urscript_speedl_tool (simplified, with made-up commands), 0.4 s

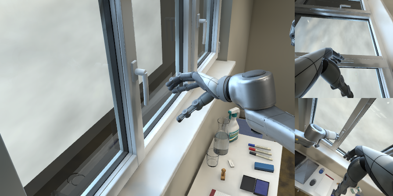R 435 241 660, 0 100 0, -89 0 46, 104, tips 9 -10 133, 25 112 135, 7 113 135, -11 113 131. L 64 398 655, -80 59 9, 9 27 -96, 104, tips 9 10 133, 25 -112 135, 6 -113 135, -11 -113 131. Camera 1967, -3 50 87, 100 6 0

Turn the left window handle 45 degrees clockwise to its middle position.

right: speedl(in_tool([0.000, 0.000, 0.000, 0.00, 0.00, 0.00]), a=5)
right: rq_move(0)
right: set_thumb([0.000, 0.000, 0.000])
right: set_index([0.000, 0.000, 0.000])
right: set_middle([0.000, 0.000, 0.000])
right: set_ring([0.000, 0.000, 0.000])
left: speedl(in_tool([0.043, -0.137, 0.145, 0.38, -0.40, 0.46]), a=5)
left: rq_move(0)
left: set_thumb([0.000, 0.000, 0.000])
left: set_index([0.000, 0.000, 0.000])
left: set_middle([0.000, 0.000, 0.000])
left: set_ring([0.000, 0.000, 0.000])
